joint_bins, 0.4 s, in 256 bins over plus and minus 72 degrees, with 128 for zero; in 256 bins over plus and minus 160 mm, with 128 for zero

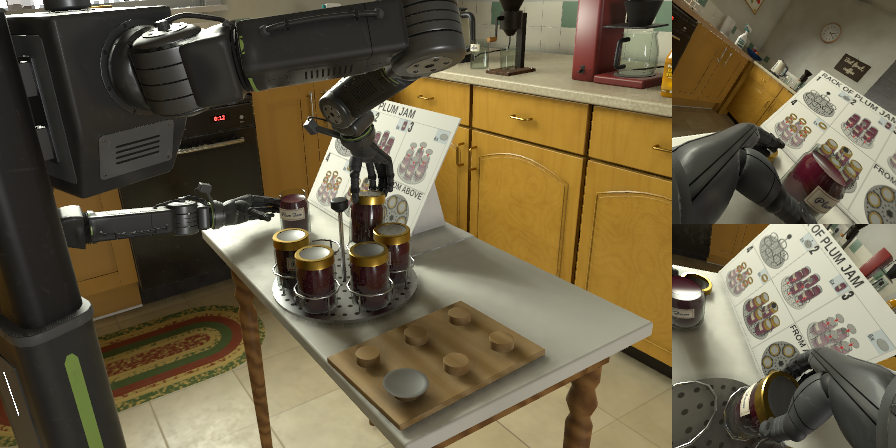R joints 101 50 -124 120 54 -56 77, 465 -179 145, -18 -5 -98, 97 12 -19, 59, tips 12 6 105, 18 76 106, 4 78 105, -10 74 102, -23 74 92. L joints -14 16 -17 100 -72 3 166, 465 93 56, 49 -85 -18, -87 -50 0, 81, tips 13 11 103, 17 -86 105, 3 -90 105, -10 -90 102, -24 -88 86. Torso joints 730. Base. Camera -354 -848 532, 68 62 -39, 65 -75 -7

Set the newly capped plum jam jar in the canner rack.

127 128 128 128 124 128 130 138 128 128 128 128 128 128 128 128 128 128 128 128 128 128 128 128 128 128 128 128 128 128 255 128 128 128 128 128 128 128 128 128 128 128 128 128 128 128 128 128 128 128
